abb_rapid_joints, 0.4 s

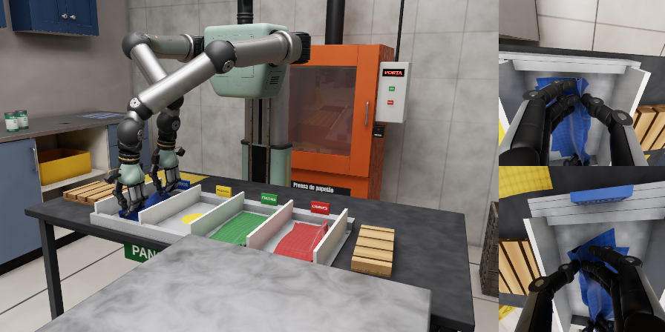R joints 93 -1 -127 87 -63 3 79, 488 -36 51, 3 -17 -98, -16 97 -18, 0, tips 0 -10 144, 23 18 147, 0 6 144, -23 18 147. L joints 88 -8 -144 44 -36 35 -98, 665 6 43, 2 -14 -99, 15 -98 14, 0, tips 0 8 144, 23 -18 147, 0 -10 144, -23 -18 147. Torso joints 817. Base. Camera 1359 950 460, -79 -56 -25, -58 81 1
T_ROB_R: MoveAbsJ [93.4,-1.2,-127.5,86.8,-62.6,3.3,78.8], vmax, fine, tool0;
T_ROB_R: g_MoveTo 0.0;
T_ROB_R: Set_thumb [0.0,-10.4,143.7];
T_ROB_R: Set_index [23.0,18.2,146.7];
T_ROB_R: Set_middle [0.0,6.3,144.0];
T_ROB_R: Set_ring [-23.0,18.2,146.6];
T_ROB_L: MoveAbsJ [88.2,-8.1,-143.8,44.4,-35.6,35.0,-98.1], vmax, fine, tool0;
T_ROB_L: g_MoveTo 0.0;
T_ROB_L: Set_thumb [0.0,7.7,143.6];
T_ROB_L: Set_index [23.0,-18.1,146.8];
T_ROB_L: Set_middle [0.0,-9.5,144.4];
T_ROB_L: Set_ring [-23.0,-18.1,146.8];
Set_torso [816.9];
Set_base [0.0,0.0,0.0];

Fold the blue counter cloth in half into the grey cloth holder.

T_ROB_R: MoveAbsJ [92.1,-1.6,-128.9,85.5,-62.9,2.7,78.2], vmax, fine, tool0;
T_ROB_R: Set_thumb [0.0,2.6,137.1];
T_ROB_R: Set_index [23.0,17.9,146.6];
T_ROB_R: Set_middle [0.0,-10.5,135.0];
T_ROB_R: Set_ring [-23.0,17.7,146.1];
T_ROB_L: MoveAbsJ [86.3,-9.2,-144.2,42.0,-34.7,35.3,-98.0], vmax, fine, tool0;
T_ROB_L: Set_thumb [0.0,-5.8,136.8];
T_ROB_L: Set_index [23.0,-18.5,146.6];
T_ROB_L: Set_middle [0.0,8.1,135.6];
T_ROB_L: Set_ring [-23.0,-18.7,146.6];
Set_base [-0.1,0.2,0.0];
